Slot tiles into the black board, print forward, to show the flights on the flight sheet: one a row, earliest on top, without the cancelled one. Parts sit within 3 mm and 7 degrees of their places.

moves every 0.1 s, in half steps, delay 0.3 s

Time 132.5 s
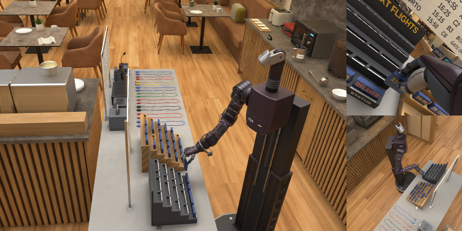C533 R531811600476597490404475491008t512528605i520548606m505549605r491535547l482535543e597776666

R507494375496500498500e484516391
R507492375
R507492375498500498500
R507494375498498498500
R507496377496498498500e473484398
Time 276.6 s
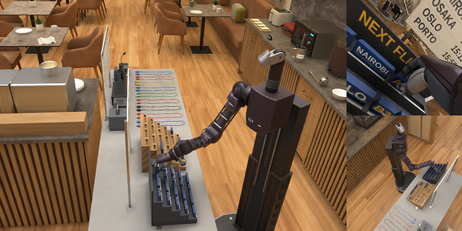C533 R490796571470595500405470488010t512526604i520548605m505548606r491536547l482535543e568773627

Rt501500500i500504500r500499503l500500502
Rr500499503
Rm500503500r500499503l500500502
Rm500503500
hold
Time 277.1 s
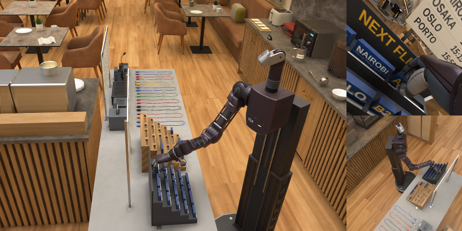C533 R490796572470595500405470488019t512522604i519555605m505554605r491535549l482535544e568773627

Rm500504500
Rl500499501
R500496498
R500476498m500504501
R504456500l501500500
R511446513m500504501l501500500
R521452532
R527470566m500499500r500500502l500500501
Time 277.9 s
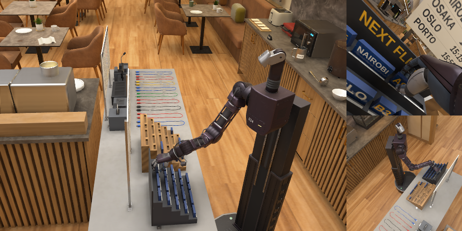C533 R491793572469595500405470488020t512523604i520555605m505556605r491535551l481534546e568773627

R526490596m500497500r500499502e546526557
R520506617498500500500r500499503l500500501e563528566
R513514623498500502500l500500501
R509514624498500504500r500500502l500500501
R507516622496500504500l500500501
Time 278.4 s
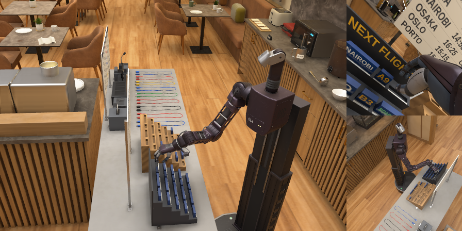C533 R495786585470595499405470488020t512523604i520555605m505557606r492534553l482534547e575777637

R507516622496500504500r500500501l500500501
R505518620496500504500r500500501
R496526617
R487538610l501500501
R486550580l501499501
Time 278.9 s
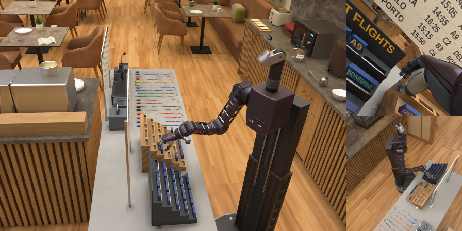C533 R497790615467594496406467488020t512523604i520555605m505556606r492534555l481534549e585776661

R491554547
R498550518
R500540504
R502524498
R502510498
